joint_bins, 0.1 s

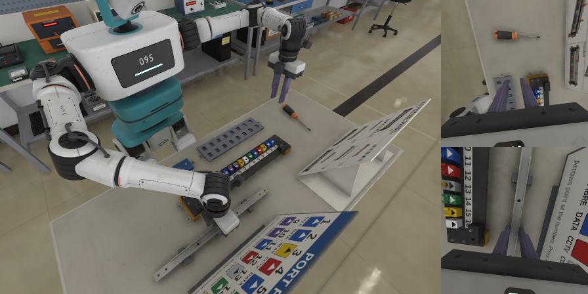R joints 88 14 -107 56 -81 75 -42, 586 -120 22, 0 0 -100, 99 -12 0, 26. L joints 106 73 -97 104 -83 97 -65, 421 392 182, 0 0 -100, 99 -12 0, 32. Torso joints 349. Base. Camera 750 -260 679, -47 45 -76, 70 71 -1

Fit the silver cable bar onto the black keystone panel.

128 128 128 128 128 128 128 1 128 128 128 128 128 128 128 64 128 128 128 128
